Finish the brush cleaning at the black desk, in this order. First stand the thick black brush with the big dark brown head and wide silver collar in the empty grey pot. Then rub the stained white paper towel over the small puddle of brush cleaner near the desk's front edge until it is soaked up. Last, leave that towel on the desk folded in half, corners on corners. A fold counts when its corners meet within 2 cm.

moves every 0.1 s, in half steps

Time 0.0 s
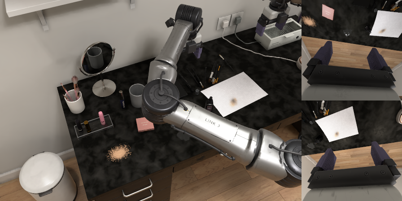C551 R630683500500600500592500538094e705649471 L534675449500600500592500538094e508645373

hold
B500503504
B500510515
B500519530
B500529544
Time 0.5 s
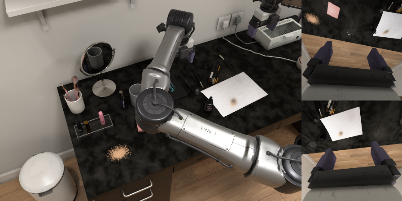C551 R616682497500600500590500544094e696649472 L523675440500600500590500544094e503645365

B502538555
B504544564
B506547570
B508549573
B511548572
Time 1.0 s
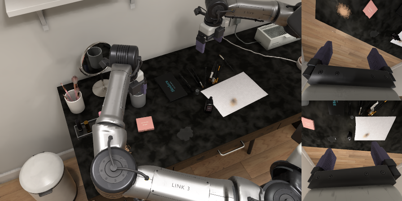C551 R555683475500600500576500565094e642649471 L479675397500600500576500565094e481645321

B514545569
B514539562
B513532552
B511523540
B507515526
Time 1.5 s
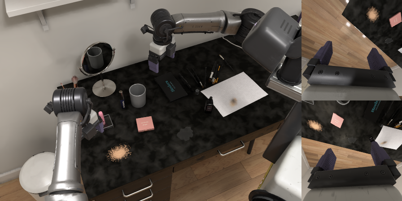C551 R511683451500600500562500579094e593649464 L451675360500600500562500579094e467645283

B503506511
hold
hold
hold
hold
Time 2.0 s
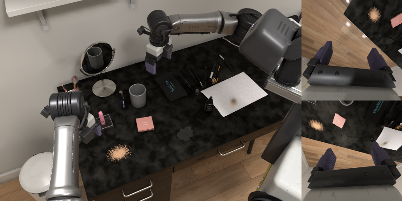C551 R509683450500600500561500579094e589649463 L451675358500600500561500579094e467645280

hold
hold
hold
hold
R519516519500510498460
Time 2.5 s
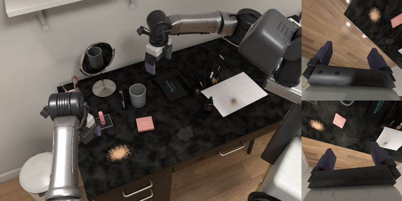C551 R509683450500600500561500579094e589649463 L451675358500600500561500579094e467645279

R540534538502522496460
R557548553502530494460
R563552557502534494460
R565554561502536496460
R565554561502536494460
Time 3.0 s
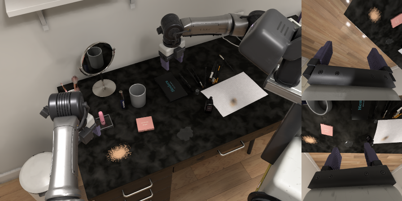C551 R525696465505600501582496557057e603655469 L451675358500600500561500579094e467645279

R565554561502534494463
R565554561502534494500
R565554561502536494500
R565556561502536494500
R565556561502536494500
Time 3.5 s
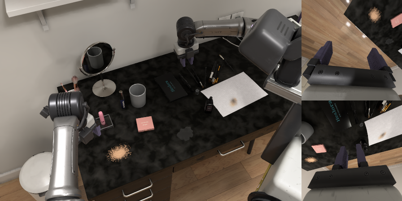C551 R543711482511599499596490527025e618662472 L451675358500600500561500579094e467645279

R565554559502534494500
R563554559502534494500
R563554561502536494500e538512500
R565554561502536494500
R565554561502534494500
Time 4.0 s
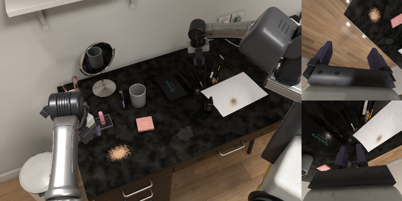C551 R559724497515599496599484497025e628666473 L451675358500600500561500579094e467644279

R563556559504534494500
R563556559504536494500
R561556555502534494500
R555560547502528496500
R539562526502518498500
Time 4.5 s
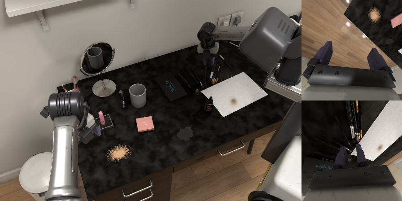C551 R577742513519598492591479465025e633673472 L451675358500600500561500579094e467644279

R522558507
R508536498
R500512498
hold
hold
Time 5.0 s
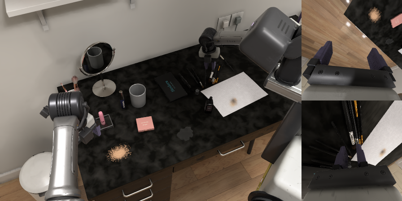C551 R579748513519598492591479464025e633676471 L451675358500600500561500579094e467644279

R504518498
R510536497500498500500
R512544495
R510542495500498500500
R508536498
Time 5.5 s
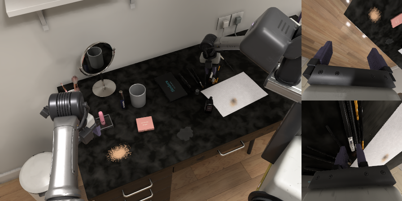C551 R581758512519598493591479465025e632679471 L451675358500600500561500579094e467644279

R506530498
R504518500
hold
hold
hold
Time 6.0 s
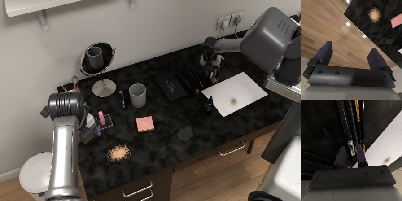C551 R582761512519598493592479465025e632681470 L451675358500600500561500579094e467644279

R500502498
R500506498
R502508500
R502510500
R502510498
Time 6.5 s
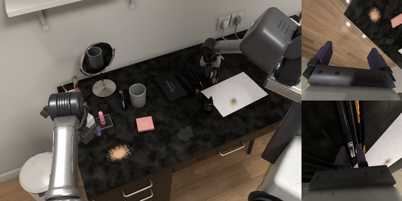C551 R582763511519598493592479465025e632682470 L451675358500600500561500579094e467644279

R502510498
R502510500
R502510500
R500506500
R500500500
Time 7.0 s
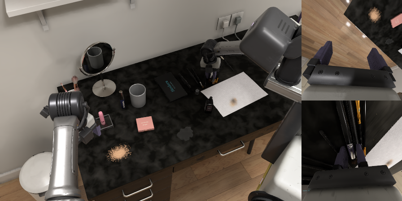C551 R582764511519598493592479465025e631683470 L451675358500600500561500579094e467644279

hold
hold
hold
hold
hold
